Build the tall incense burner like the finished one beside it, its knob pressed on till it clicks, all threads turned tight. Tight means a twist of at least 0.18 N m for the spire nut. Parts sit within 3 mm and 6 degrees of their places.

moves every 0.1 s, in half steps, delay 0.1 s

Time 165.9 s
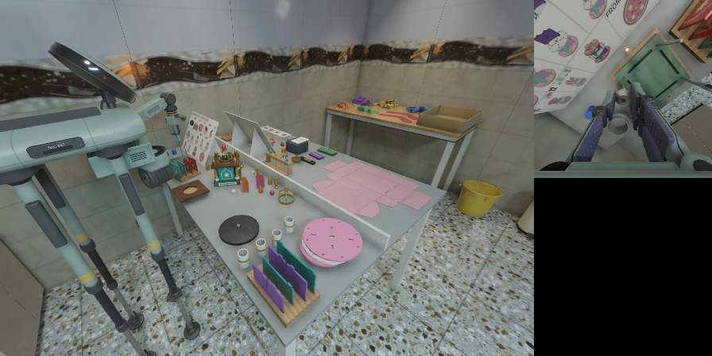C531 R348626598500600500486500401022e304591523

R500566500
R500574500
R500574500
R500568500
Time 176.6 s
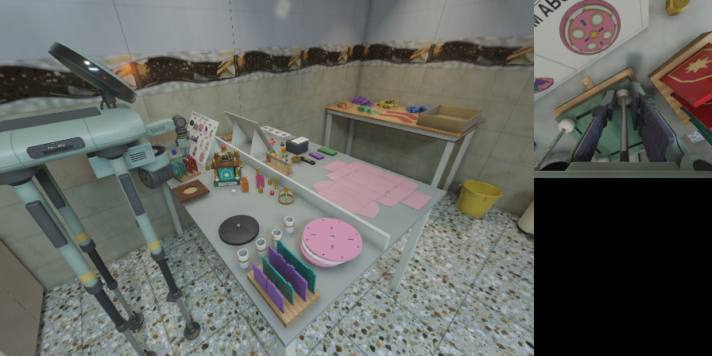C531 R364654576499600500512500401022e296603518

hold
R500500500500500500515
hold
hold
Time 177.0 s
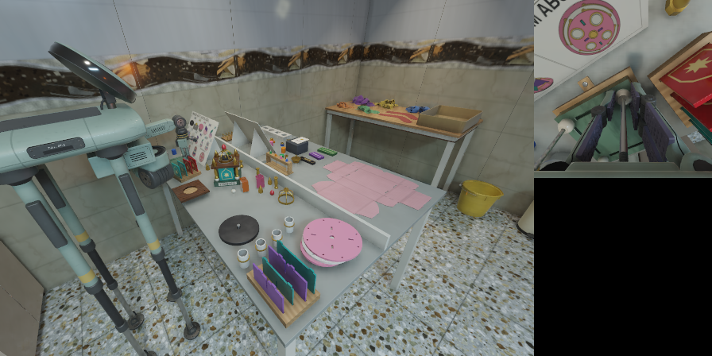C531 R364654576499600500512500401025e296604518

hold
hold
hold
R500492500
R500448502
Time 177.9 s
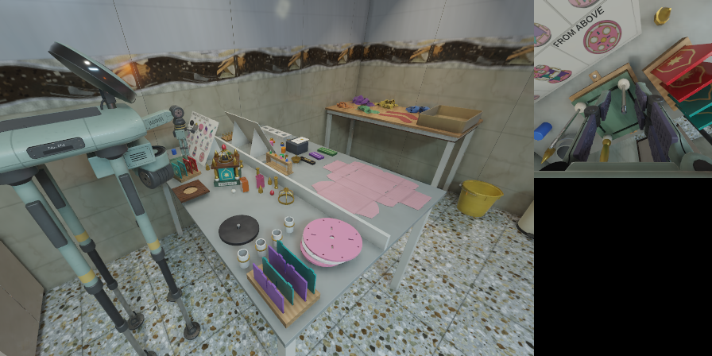C531 R364636576500600500512500401037e298595518

R553424487500500500497
R582452477
R602476472
R613488471e559482552
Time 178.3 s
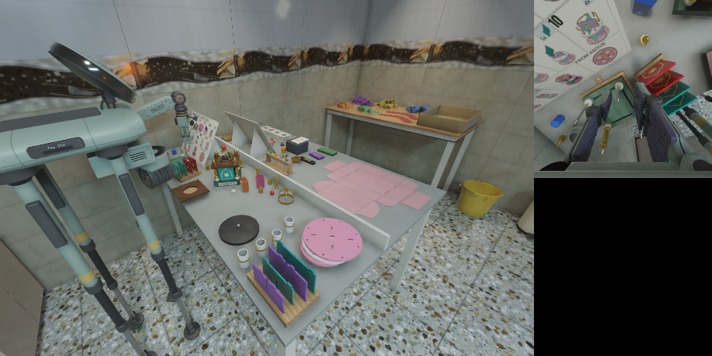C531 R375619573500600500512500401034e306585521

R617490470500498500500e567494560
R617490470e573502562
R619488468502500499500e582498558
R619488468e588492551
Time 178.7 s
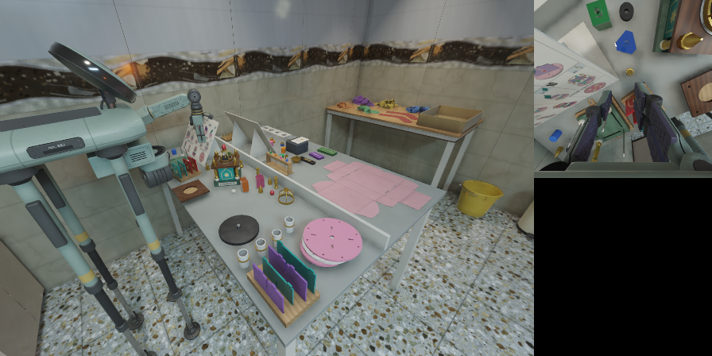C531 R400617566499600500513500401034e321582533

R615490469e589484539
R615490469502498499500e594476530
R619488468
R619488470
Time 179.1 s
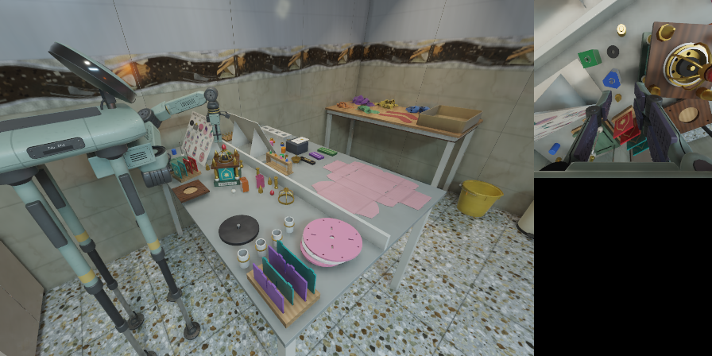C531 R426614559499600502514502401034e341579542

R613492471
R610498466e604500514
R605510460e601520517
R595534452e587526514
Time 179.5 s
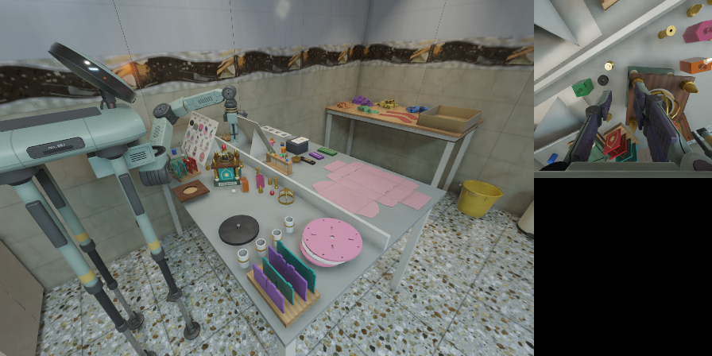C531 R451612552499600502514502401034e364575546

R580554444
R569568437499502498500
R563576438497502497500
R555582444496502499500
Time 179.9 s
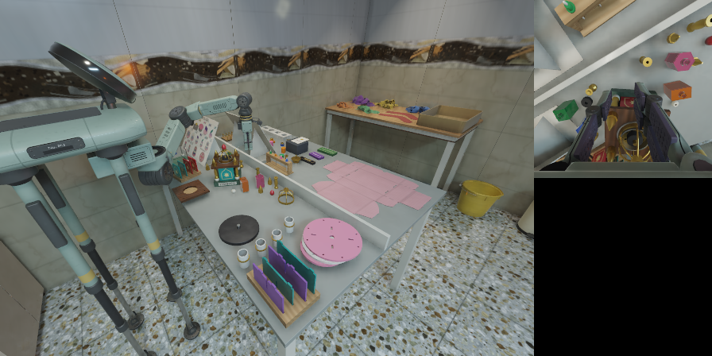C531 R469622539499600502513502401034e382580547

R542578457
R525564473
R512546486
R503524497
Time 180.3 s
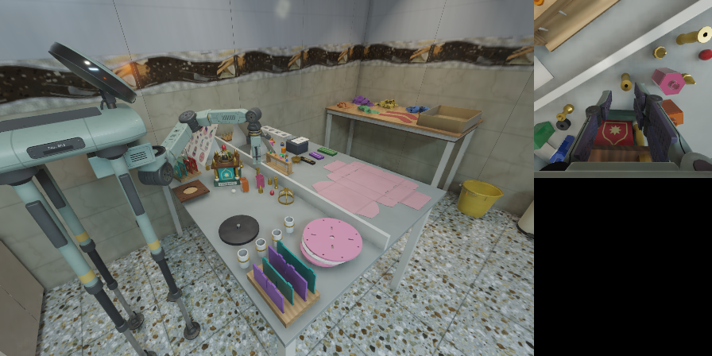C531 R478637530499600500513501401034e391586548

R500506500
hold
hold
R500530498
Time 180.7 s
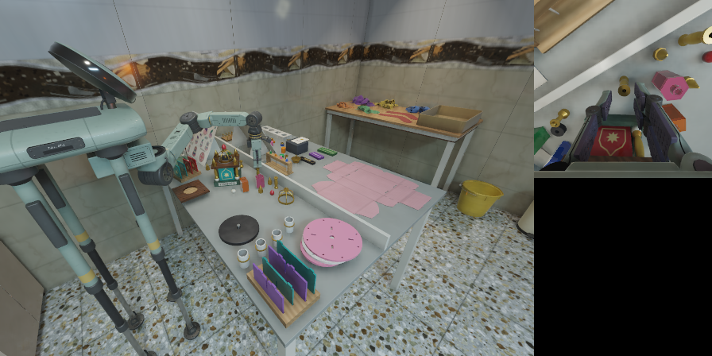C531 R479641529500600500513500401034e391588549

R501560496
R500566498
R500554500
R500536500
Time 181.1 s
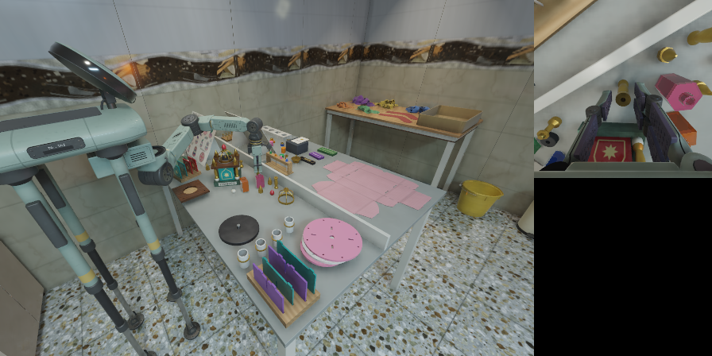C531 R479651529499600500513500401034e392592550

R500520500498500500476
R500510500
R500506500
R500502500
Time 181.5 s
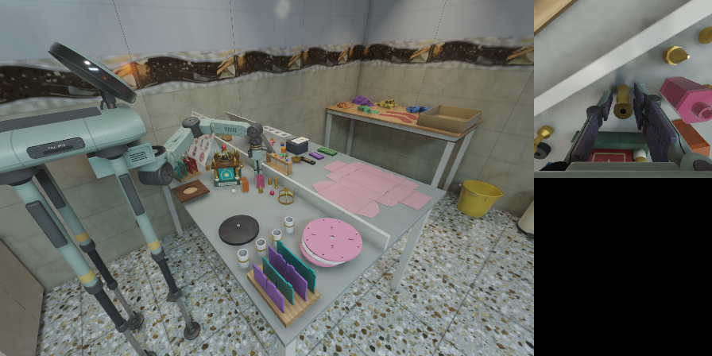C531 R479657529500600499513500401029e392595551

hold
hold
hold
hold
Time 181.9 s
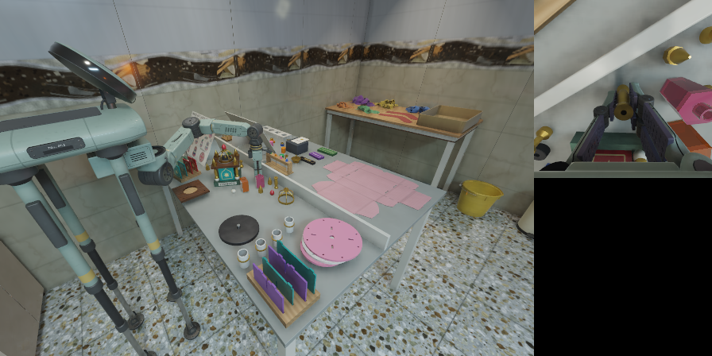C531 R479657529500600499513500401018e392595551

R500450502
R497402505502500499500
R486386515507500498500
R474398531511500499500
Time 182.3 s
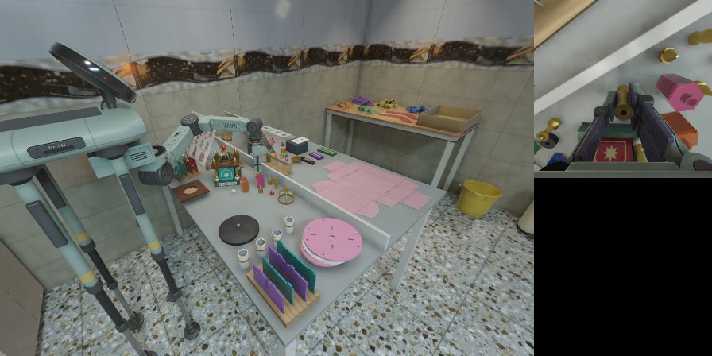C531 R479650529500600500513500401018e391590550

R460410552516498500500
R449420563521498499500e452474496
R446424569523498498500e448490503
R443428572523498498500e445482496
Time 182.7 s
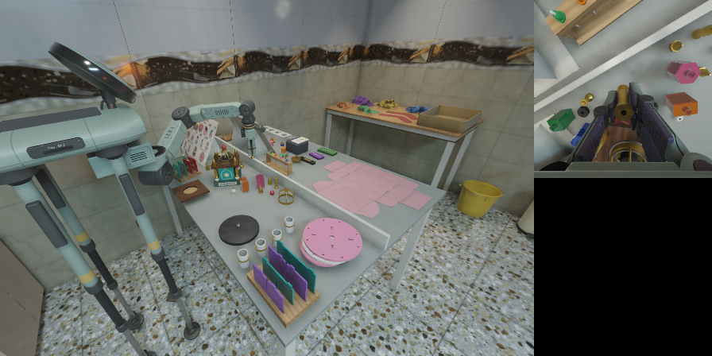C531 R471626539502599512514512402017e382580547

R435438568521498499500
R424450563515500500500
R412470556
R401490549498500501500
